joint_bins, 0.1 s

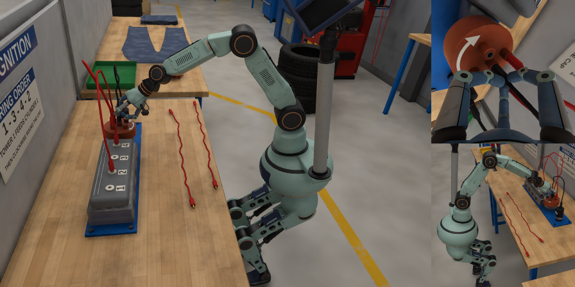R joints 10 21 91 32 15 -36, 672 -85 167, 70 0 -71, 71 -1 70, 7, tips 0 -6 125, 12 10 133, -11 8 133. Torso joints 158. Base. Camera 514 1176 834, -17 -82 -54, -98 16 6

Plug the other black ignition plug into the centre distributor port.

128 128 128 128 128 128 0 128 128 128 128 128 128 128 128 128 128 128 128 128
